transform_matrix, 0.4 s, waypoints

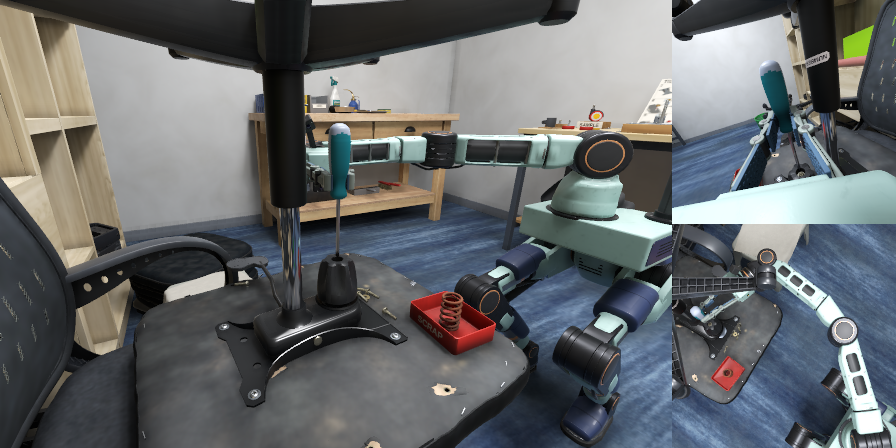R 708 -46 787, 25 97 -1, 97 -25 2, 21. Base. Camera 942 390 886, -45 -83 -33, -88 47 0
matrix: -0.014 0.968 0.252 0.708 0.014 -0.252 0.968 -0.046 1.000 0.017 -0.010 0.787; gripper: 0.021
base: 0.000 0.000 0.000

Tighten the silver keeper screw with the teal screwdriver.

matrix: -0.012 0.941 0.339 0.707 0.015 -0.339 0.941 -0.045 1.000 0.017 -0.010 0.786; gripper: 0.000
